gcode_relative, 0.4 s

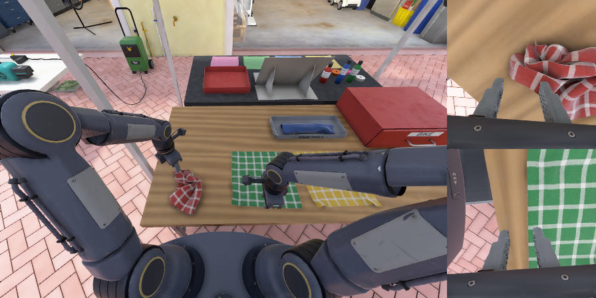R 274 -155 102, 0 0 -100, 100 0 0, 30. L 436 215 84, 0 0 -100, -69 -73 0, 46. Base. Head 0 52. Camera 48 0 693, 62 0 -78, 0 -100 0

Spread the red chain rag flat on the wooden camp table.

T2 G91 G1 X2.8 Y5.9 Z-6.5 A0.0 B-0.3 C-12.0 S43.2
